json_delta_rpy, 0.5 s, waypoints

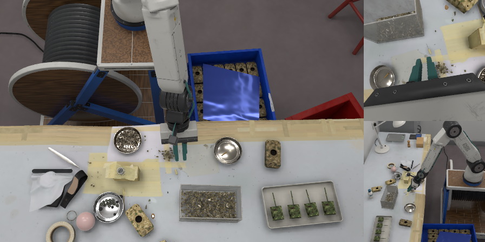R 386 -585 61, 5 -54 -84, -100 -5 -3, 14. Camera 363 -889 1136, 3 37 -93, 100 -3 2

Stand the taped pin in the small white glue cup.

{"arm": {"position": {"x": -16.2, "y": -3.6, "z": 0.4}, "rotation": {"roll": -2.5, "pitch": 4.5, "yaw": 3.7}}}
